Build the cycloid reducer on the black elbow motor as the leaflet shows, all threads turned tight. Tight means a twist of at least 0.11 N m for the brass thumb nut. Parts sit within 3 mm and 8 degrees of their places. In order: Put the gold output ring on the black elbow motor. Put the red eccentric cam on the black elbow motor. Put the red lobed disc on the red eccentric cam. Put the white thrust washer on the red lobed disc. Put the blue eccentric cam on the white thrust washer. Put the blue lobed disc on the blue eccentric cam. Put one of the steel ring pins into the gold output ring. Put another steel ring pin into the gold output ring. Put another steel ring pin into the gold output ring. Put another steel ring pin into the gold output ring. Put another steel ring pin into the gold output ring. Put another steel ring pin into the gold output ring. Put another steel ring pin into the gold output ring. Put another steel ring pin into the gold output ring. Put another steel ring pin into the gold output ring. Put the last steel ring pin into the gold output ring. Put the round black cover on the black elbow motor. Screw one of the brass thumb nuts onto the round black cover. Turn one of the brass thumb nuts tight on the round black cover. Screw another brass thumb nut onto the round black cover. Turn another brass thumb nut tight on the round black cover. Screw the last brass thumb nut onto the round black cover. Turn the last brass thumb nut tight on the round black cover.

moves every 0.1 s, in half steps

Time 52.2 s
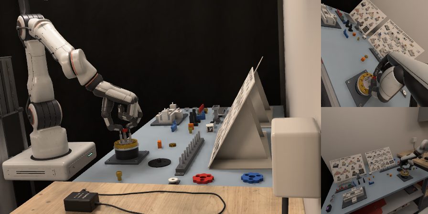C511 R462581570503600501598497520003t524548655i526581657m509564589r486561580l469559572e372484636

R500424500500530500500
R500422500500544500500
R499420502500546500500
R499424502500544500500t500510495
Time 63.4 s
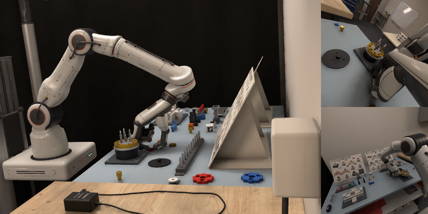C511 R482608588496600499401496485001t525549654i526582657m509561604r486557593l470556584e425503623

Rm500500495r500500496l501501496
R497492501t501506498i501494498m500500495r500500496l501501496
R497484501t500504499i500496499m500500495r500500496
R496466498501490498500t500504498m500500496r500501496l500501497
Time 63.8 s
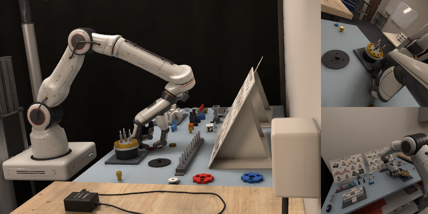C511 R482607588496600499401496485001t524549655i526582657m509561597r486557587l470557578e425503623

R495442496501474498500i501496498m500500496r500501496l500501497
R490418493500456500500t501505498m500500496r500501496l500501497
R482404486499440502500t501506497i501495497m500501496r499501496l500501497
R475396478497432501500t501507497i501494497m500501497l500501497
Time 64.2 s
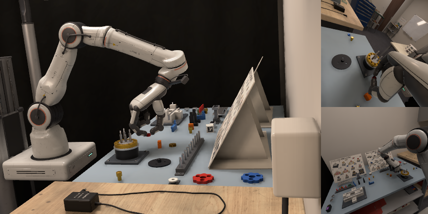C511 R480590586497600499411497455001t524549655i526582657m509561592r486558582l470558575e413495628

R471394477498430499500t501508497i501493497m500502498r499502498
R471394477499430502500t501509496i501492496m500502498r500502498l500501498
R471394477499430502500
R471394477497432501500r500502499
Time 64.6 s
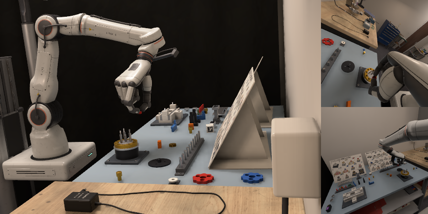C511 R474568581498600498446498416002t524549655i526582657m509564589r486560580l469559572e389486633

R471394477498432499500
R472396475498430499500
R470400474498428499500
R473414477498428499500
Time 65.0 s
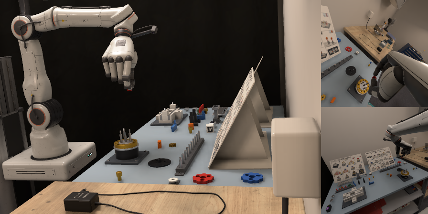C511 R468545576499600497497497400002t524549655i526582657m509564589r486561580l469560572e365485638

R476434481499430497500
R479460482499434497500
R484482487499438497500
R489502489500444496500
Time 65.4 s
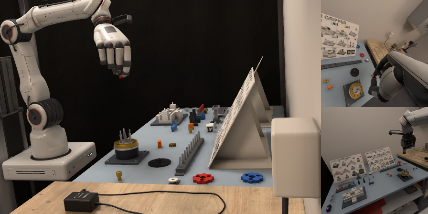C511 R463536572500600497547497412002t524549655i526582657m509564589r486561580l469560572e352487646

R491516492500450496500
R492526492500452496500
R493534495501456498500
R495542496501460498500
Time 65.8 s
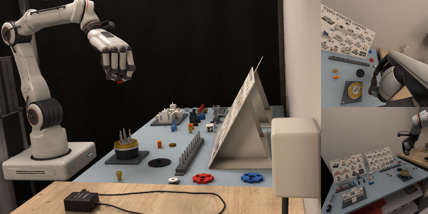C511 R462541571501600497576497435002t524549655i526582657m509564589r486561580l469560572e351488653

R497548497502462496500
R499554497502462496500
R499558497501464498500
R499562497501464498500
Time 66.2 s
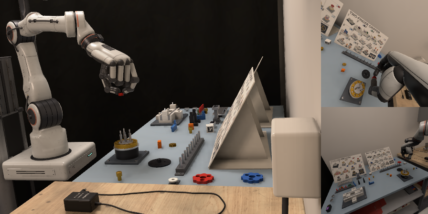C511 R461552571502600497592497460002t524549655i526582657m509564589r486561580l469560572e355488654

R500562500503462499500
R500564500503462499500
R501566498503460499500
R498570499503458499500
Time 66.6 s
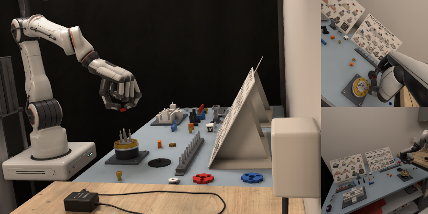C511 R462566571503600499599497489002t524549655i526582657m509564589r486561580l469560572e363486648

R498572499501456498500
R498568499501458498500
R500560500503468499500
R500542500502480501500
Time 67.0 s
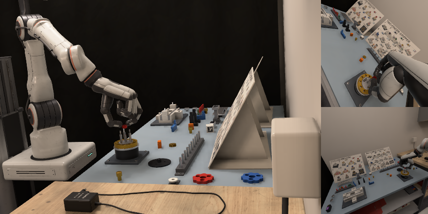C511 R462581571504600500598496519002t524549655i526582657m509564589r486561580l469560572e371484638

R498518499500492500500
hold
R498500499500500500500
R500500500t501507497i501494497
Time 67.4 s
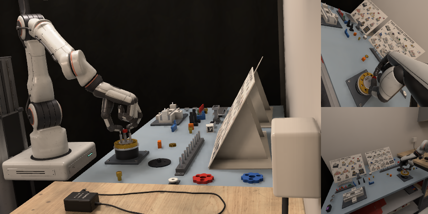C511 R461584570504600500597496523002t525549655i526582657m509564589r486561580l469560572e373484636

R500500500t501504498i501496498
R500504500
R501508498t500505498
R501510498
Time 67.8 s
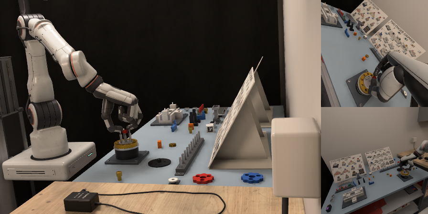C511 R462585570503600501597497523002t525549655i526582657m509564589r486561580l469560572e373484635

R500508500
R500506500t500506497i501495497
R500504500t500507497i501494497
R500504500t500508497i501493497
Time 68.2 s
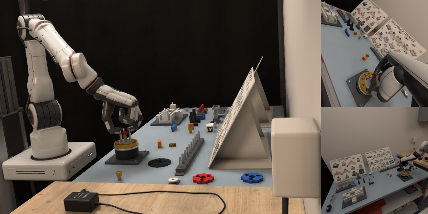C511 R462586570503600500597497523002t525549655i526582657m509564589r486561580l469560572e373484635

R500504500t500509496i501492496
R501504498
R501504498
R500504500
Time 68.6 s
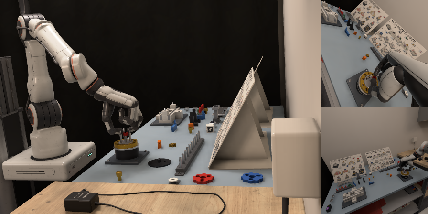C511 R462586570503600500597497523002t525549655i526582657m509564589r486561580l469560572e373484635

hold
hold
R501504498
R501506498
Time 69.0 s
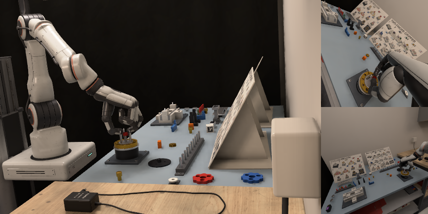C511 R462587570503600500597497523002t525549654i526582657m509564589r486561580l469560572e373484635

hold
R500508500
hold
hold
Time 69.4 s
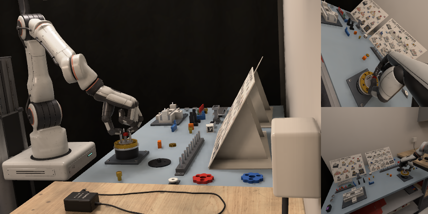C511 R462587570503600500597497523002t525549654i526582657m509564589r486561580l469560572e373484635

R501504498
R502500496
hold
hold
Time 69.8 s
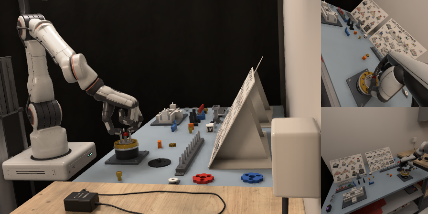C511 R462587570503600500597497523002t526549654i526582657m509564589r486561580l469560572e373484635

R501502498
R501504498
R501506498
R501508498
hold
